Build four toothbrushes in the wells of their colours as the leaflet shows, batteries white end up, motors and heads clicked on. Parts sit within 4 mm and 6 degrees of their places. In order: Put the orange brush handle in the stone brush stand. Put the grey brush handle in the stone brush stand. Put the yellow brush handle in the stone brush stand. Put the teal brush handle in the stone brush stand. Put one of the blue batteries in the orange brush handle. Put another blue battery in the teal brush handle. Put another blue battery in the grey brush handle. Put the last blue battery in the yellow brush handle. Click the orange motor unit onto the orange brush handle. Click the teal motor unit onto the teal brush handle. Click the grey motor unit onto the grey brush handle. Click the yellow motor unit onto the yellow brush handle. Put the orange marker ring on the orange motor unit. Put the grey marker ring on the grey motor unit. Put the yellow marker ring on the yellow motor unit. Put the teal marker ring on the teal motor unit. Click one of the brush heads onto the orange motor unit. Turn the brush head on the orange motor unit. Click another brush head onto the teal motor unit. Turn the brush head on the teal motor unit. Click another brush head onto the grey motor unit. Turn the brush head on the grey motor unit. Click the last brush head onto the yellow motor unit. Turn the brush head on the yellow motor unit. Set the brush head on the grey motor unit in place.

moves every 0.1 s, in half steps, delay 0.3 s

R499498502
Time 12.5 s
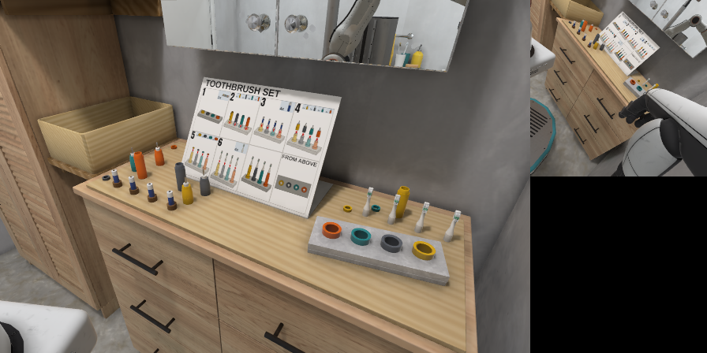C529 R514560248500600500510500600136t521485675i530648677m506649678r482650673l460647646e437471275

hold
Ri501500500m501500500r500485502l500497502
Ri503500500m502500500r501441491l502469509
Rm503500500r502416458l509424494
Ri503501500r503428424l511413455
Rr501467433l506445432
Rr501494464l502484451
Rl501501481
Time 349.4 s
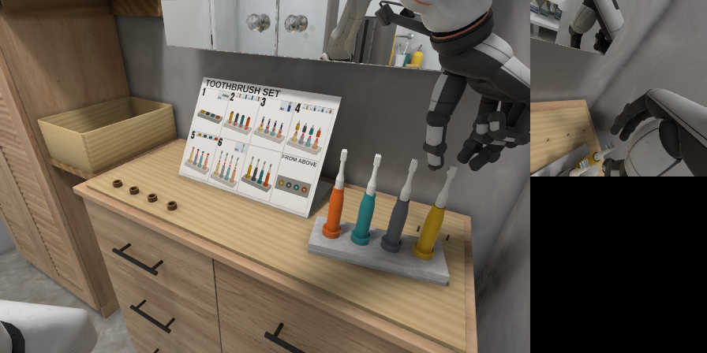C529 R581549364501600500597499523044t521534677i534599678m509599678r486557594l469556585e453477314

R486486501500464502500
R484492504502464501500
R484498504502464501500
R484500502502466500500
R484500502502466500500
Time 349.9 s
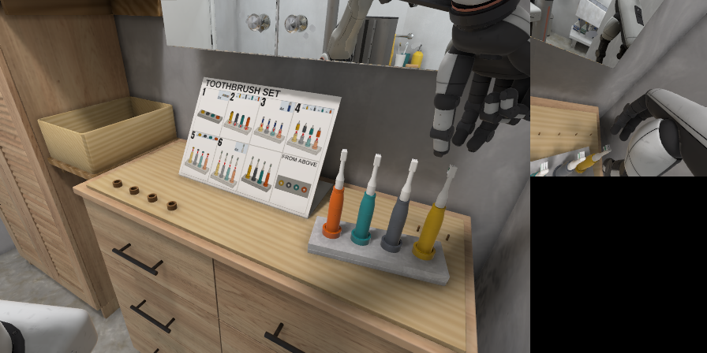C529 R578544364501600499586500551044t521534677i534599678m509599678r486557594l469556585e454477312

R482498502500466502500
R484498504500466502500
R484498504500464502500
R484500502500466502500
R484500502502466501500
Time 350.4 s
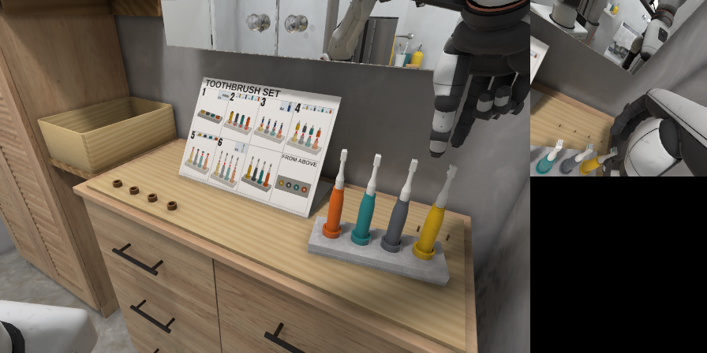C529 R575544365501600500565500576044t521534677i534599678m509599678r486557594l469556585e456478310

R484500502500466502500
R484498504500466502500
R483500504500464502500
R482500502500466502500
R484504502500466502500
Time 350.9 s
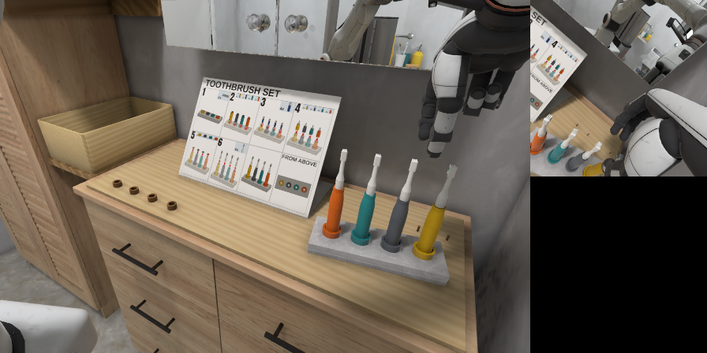C529 R571544366501600500536500593044t521534677i534599678m509599678r486557594l469556585e462482310

R484510502499466502500
R488516501499466502500
R494518500499470502500
R498514499501480504500
R498508499
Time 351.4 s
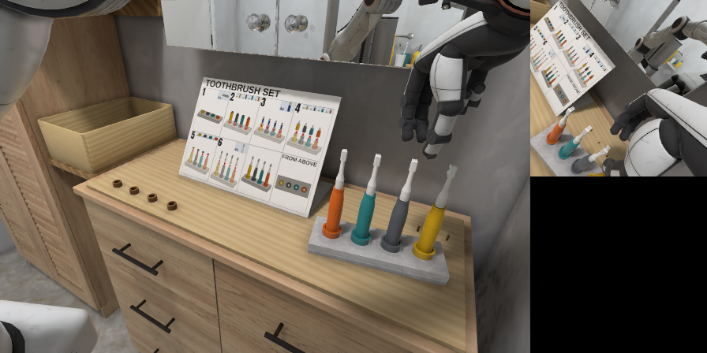C529 R567545368501600500504500600044t521534677i534599678m509599678r486557594l469556585e469489311

hold
R496498499498500500500
hold
R498500500500500500500t500501500i500498500m500499500
R498504499500500500500t500505500i500494500m500494500
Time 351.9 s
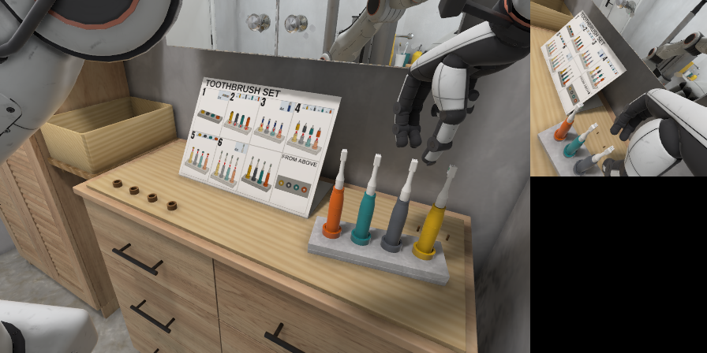C529 R567547368500600501492499600044t521534677i534599678m509599678r486557594l469556585e475495312

R498514499498500499500i500494500
R498526499t500505500i500494500m500494500
R498538500t500504500i500494500m500494500
R498544499t500504500i500494500m500494500
R498546499t500504500i500493500m500494500
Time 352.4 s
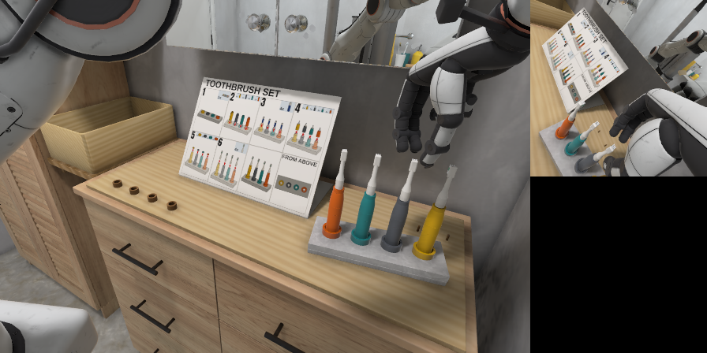C529 R567550368500600499491501600034t522538677i534593678m509594678r486557594l469556585e475495312

R498544499t500504500i500493500m500494500
R498544500t500504500i500493500m500494500
R498534500t500505500i500493500m500494500
Rt499505500i500493499m500494499
Rt499505500i500493499m500494499
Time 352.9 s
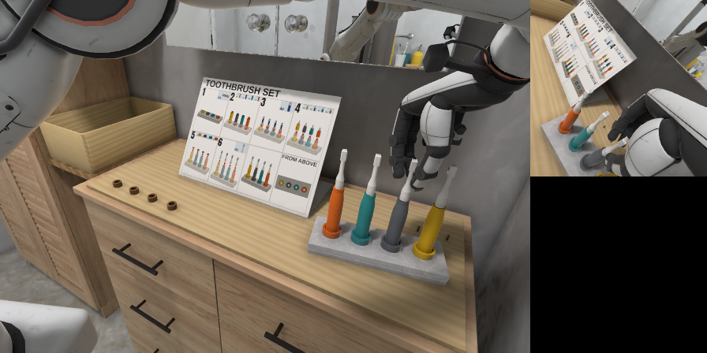C529 R567562368500600499491501600019t522544677i534583679m509585678r486557594l469556585e474494312

Rt500505500m500494500
R498498499t500505500
Rt500505500m500497500
Rt500502499i499500500m500499499
Rt500505498i499498499m500497498r500500497l501500498
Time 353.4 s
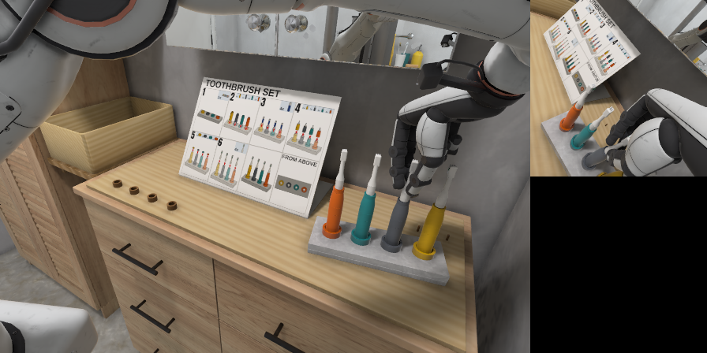C529 R567566368500600499491501600002t521551677i534574678m509576678r486557594l469556585e474494312

Rt500506497i499497499m500496497r500500496l501501496
Rt500507498m500495498r500500496
Rt500505499r500500496l501501496
Rm500496498r500500496l500501497
Rr500500496l500501497
Rr500501496l500501497
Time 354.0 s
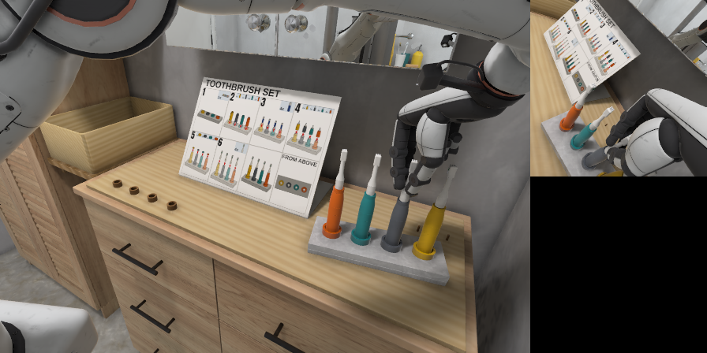C529 R567566368500600499491501600000t522553676i534573678m509575678r486557590l470557581e474494312

hold
R498498499500492500500
R497496497500480500500i500499500r499502498l500500499
R497496497500480500500
R498500499
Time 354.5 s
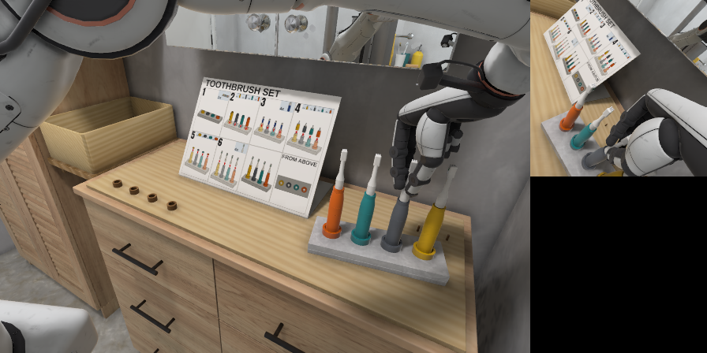C529 R567566368500600499491501600000t522553677i534573678m509576678r486558585l469558577e474494312

Rt500506498i499498499m499495498r500501499l501500499
Rt500505498
hold
hold
Rt500505499i500499500m500497499
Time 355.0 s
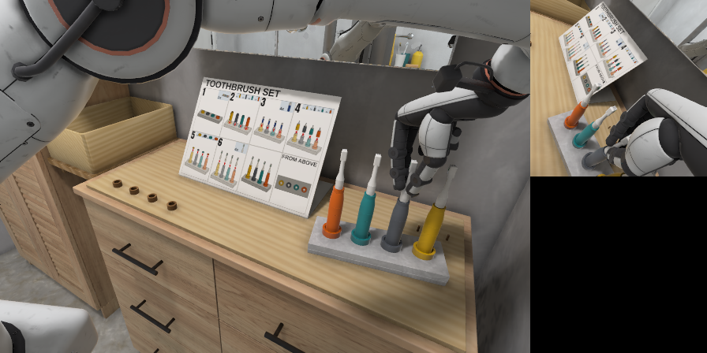C529 R567565367501600500480501598000t522553677i534573678m509575678r486560583l469558575e477498313

Rt500503499m500499499
Rt500500501i500500499m500501500
Rt500499500i500501500
Rt500498500i500502500m500502500
Rt500497499i500503500m500503500
Rt500496500i500504500m500504500
Rt500491500i500514500m500512500r500498504l500499502
Rt500487500i500517500m500516500r500497505l499500504
Rt500484500i500520500m500518500r500496505l501498507
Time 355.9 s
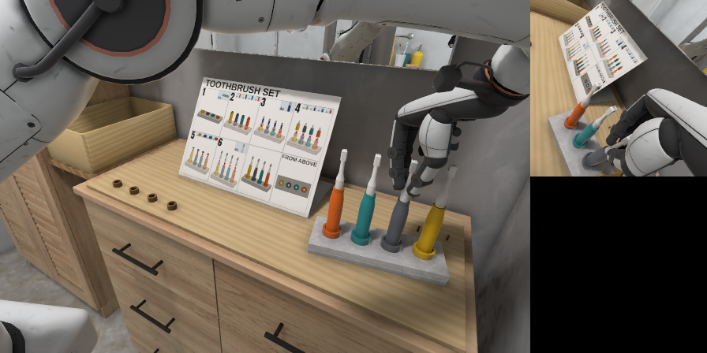C529 R567566367501600499481501598005t521550676i534575678m508578678r486560583l469558575e478498313

Rt500490500r500498504
Rt500496500r500500503l501498504
Rr500500503l500500502
Rt500501500l500500502
Rr500501502
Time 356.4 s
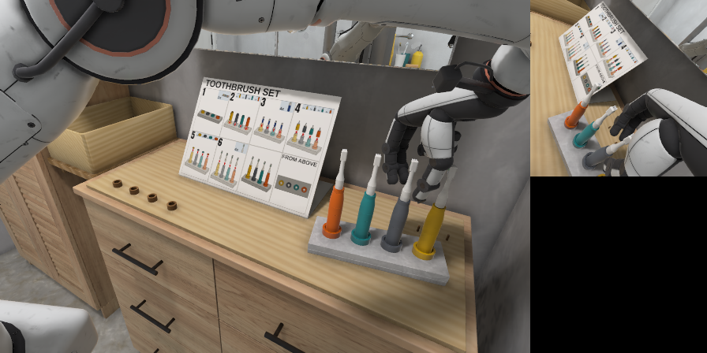C529 R567566367500600499481501598043t521533676i534597678m508597678r486556589l470556581e478498313

R498490499r500501502
R498476499r500501502
R498462499
R498450500
R498442500
R498434499
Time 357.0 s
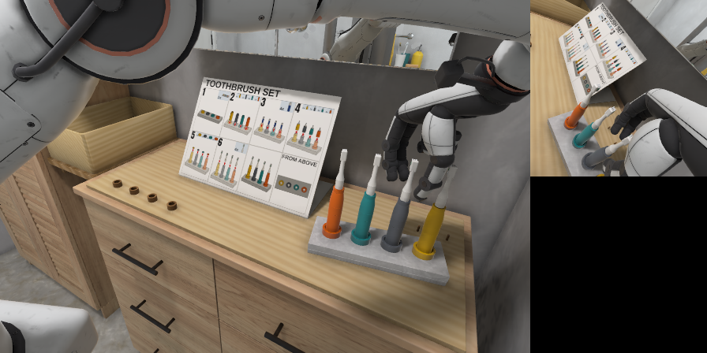C529 R567564367500600499480501598044t521534676i534599678m508599678r486557593l470556584e477498313

R497426495500506500500
R497418488500516500500
R496428468500526500500
R498448441500530500500
R498470418500532500500
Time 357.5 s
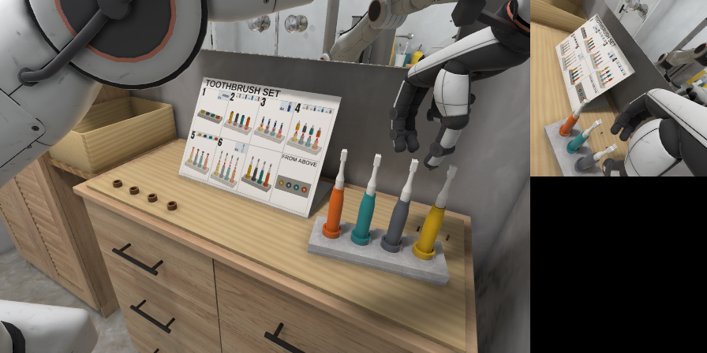C529 R567545367501600500484501599044t521534676i534599678m508599678r486557594l470556584e477498312

R500486407500532500500
R502490401500532500500
R503490398500532500500
R504494408498528500500
R502496417498524500500
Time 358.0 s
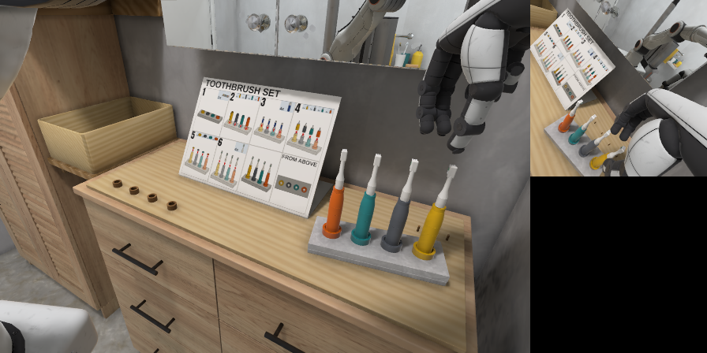C529 R567536351500600499510501600044t521534676i534599678m508599678r486557594l470556584e467486304

R501502440498516499500
R501508463498510499500
R500508484
hold
R498500500500500500500
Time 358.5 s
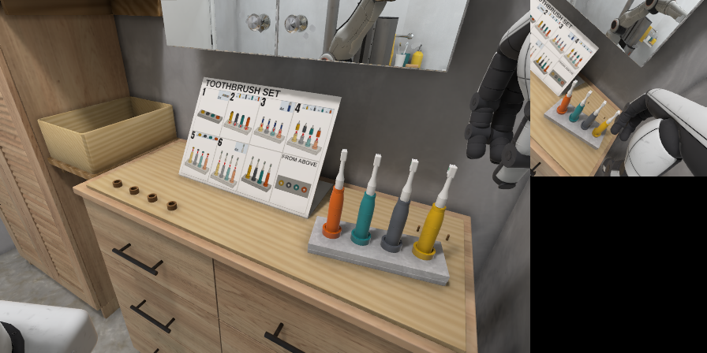C529 R568535327500600500533500594044t521534676i534599678m508599678r486557594l470556584e459479296

hold
hold
hold
hold
hold
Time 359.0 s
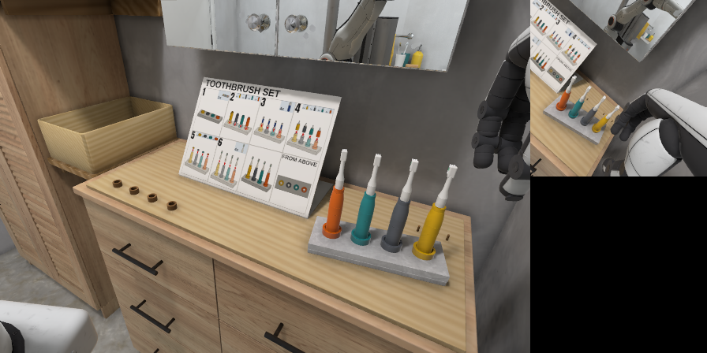C529 R568536325500600500536500593044t521534676i534599678m508599678r486557594l470556584e458478295

hold
hold
hold
hold
hold
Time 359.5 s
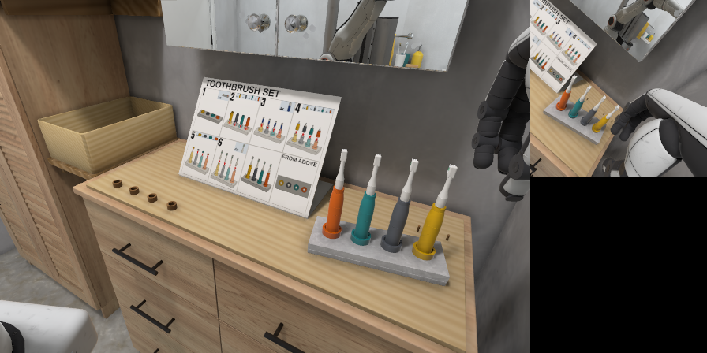C529 R568536325500600500535501594044t521534676i534599678m508599678r486557594l470556584e458478295

done
